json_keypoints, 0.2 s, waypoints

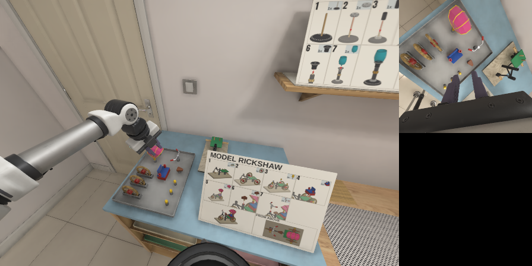R 616 254 233, 32 -10 -94, 81 -49 33, 27. Base. Head 9 38. Camera 255 13 626, 78 12 -62, 16 -99 0
{"arm": {"points": [577.6, 265.7, 346.1, 596.6, 265.2, 225.2, 634.9, 242.3, 240.6]}, "base": [0.0, 0.0, 0.000], "head": [0.156, 0.663]}

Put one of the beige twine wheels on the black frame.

{"arm": {"points": [581.9, 271.3, 333.7, 592.1, 286.9, 212.8, 633.4, 266.2, 222.9]}, "base": [-0.1, -0.1, 0.000]}
